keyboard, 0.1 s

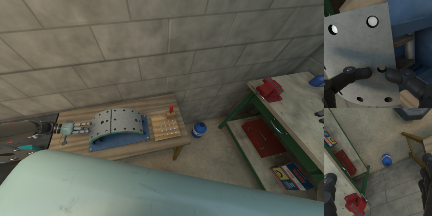R 537 291 144, 0 100 0, -98 0 17, 126, tips 0 -75 145, 23 74 147, 0 74 147, -23 74 147. L -480 732 309, 82 56 16, -58 80 15, 17, tips 0 19 129, 23 -103 129, 0 -16 131, -23 -103 129. Base. Head 10 56. Camera 1651, 0 83 56, 100 0 0

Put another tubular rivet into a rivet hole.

L> d11 r16 w2 e1 j1 z6 thumb 0 -2 -1
